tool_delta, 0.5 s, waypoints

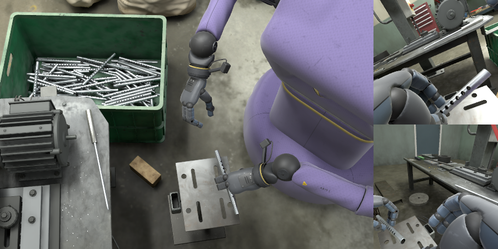R 68 1223 585, 39 81 -44, -75 -1 -67, 31, tips 17 17 105, 26 64 106, 7 64 106. L 138 1321 432, -24 95 18, 91 16 37, 6, tips 17 -30 104, 26 -51 106, 7 -51 106. Camera 1730, 2 91 42, 100 -2 0

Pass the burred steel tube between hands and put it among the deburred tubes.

R580546543492535508501t500499500i500500501m500500501 L457505463497528474494t503478490i500516492m500508497
